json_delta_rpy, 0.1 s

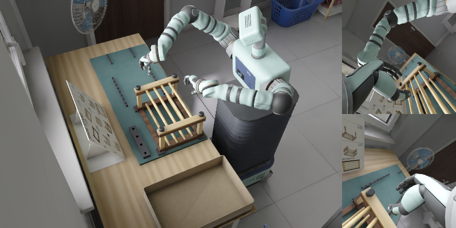R 600 -215 303, 0 0 -100, 22 -97 0, 40, tips 13 13 104, 17 66 106, 3 66 105. L 470 32 353, 9 -35 -93, -6 93 -36, 40, tips 12 -13 104, 18 -65 105, 3 -66 105. Base. Camera 1049 1003 1489, -29 -58 -76, -90 43 1

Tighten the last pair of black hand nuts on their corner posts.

{"left": {"position": {"x": -8.9, "y": 12.4, "z": -11.1}, "rotation": {"roll": 4.0, "pitch": 0.6, "yaw": -1.2}}}
